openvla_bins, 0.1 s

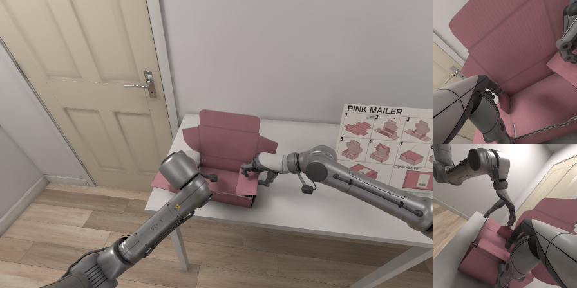R 123 123 710, -35 59 72, -86 -50 -1, 22, tips 15 22 122, 18 74 122, 7 47 73, -11 44 65. L -70 110 729, 1 64 77, -5 77 -64, 104, tips 8 13 132, 25 -113 135, 7 -117 133, -11 -116 130. Base. Camera 644, 0 -74 -67

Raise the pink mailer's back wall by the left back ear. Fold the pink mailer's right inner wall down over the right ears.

127 128 128 128 128 128 50 128 129 128 128 128 128 128 127 129 128 128 129 128 128 128 128 128 128 237 128 128 128 128 128 128 128 128 128 128 128 128 128 128 128
